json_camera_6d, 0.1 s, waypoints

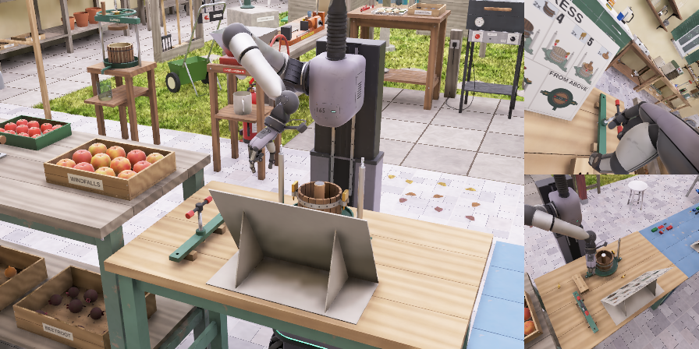R 0 -20 1803, 3 92 39, -86 22 -46, 27, tips 12 12 104, 12 67 105, 6 36 62, -8 34 55. Base. Camera 938, -2 -92 -40
{"arm": {"position": [0.000, -0.020, 1.803], "rotation": [0.506, 0.321, -0.800, -0.862, 0.219, -0.457], "gripper": 0.027, "thumb": [0.012, 0.012, 0.104], "index": [0.012, 0.067, 0.105], "middle": [0.006, 0.036, 0.062], "ring": [-0.008, 0.034, 0.055]}, "base": [0.000, 0.000, 0.000]}

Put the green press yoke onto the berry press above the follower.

{"arm": {"position": [-0.122, 0.019, 1.788], "rotation": [-0.085, 0.396, -0.914, -0.996, -0.018, 0.085], "gripper": 0.027, "thumb": [0.012, 0.012, 0.104], "index": [0.012, 0.066, 0.105], "middle": [0.006, 0.037, 0.062], "ring": [-0.008, 0.034, 0.054]}, "base": [0.000, 0.000, 0.000]}
